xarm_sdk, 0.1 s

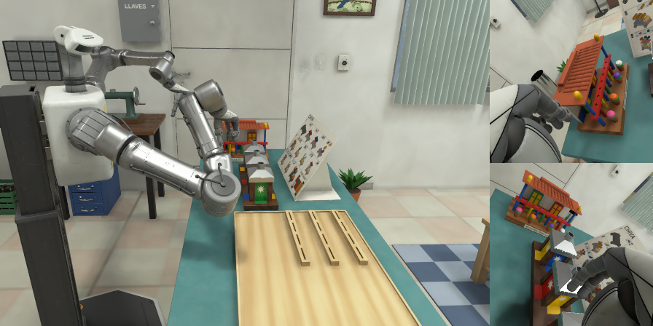R 523 -136 252, 8 0 -100, 79 61 6, 82, tips 11 2 134, 25 100 135, 7 100 135, -11 43 71. L 512 333 265, 0 0 -100, -97 -26 0, 104, tips 9 10 133, 25 -112 135, 6 -113 135, -11 -113 131. Base. Camera 37 -1272 649, 42 84 -36, 90 -44 1
right.set_servo_cartesian([523.5, -136.3, 251.8, 176.3, 2.6, 127.8])
right.set_gripper_position(669)
right.move_thumb(10.6, 1.9, 134.0)
right.move_index(25.5, 99.6, 135.4)
right.move_middle(6.6, 99.8, 135.3)
right.move_ring(-10.6, 43.2, 71.1)
left.set_servo_cartesian([511.7, 332.8, 265.3, 179.9, 0.1, -75.2])
left.set_gripper_position(850)
left.move_thumb(8.8, 9.9, 133.1)
left.move_index(24.9, -112.5, 134.8)
left.move_middle(6.5, -112.6, 135.3)
left.move_ring(-11.4, -113.2, 131.3)
base.move(0.0, 0.0, 0.0)

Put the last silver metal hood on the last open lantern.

finish()
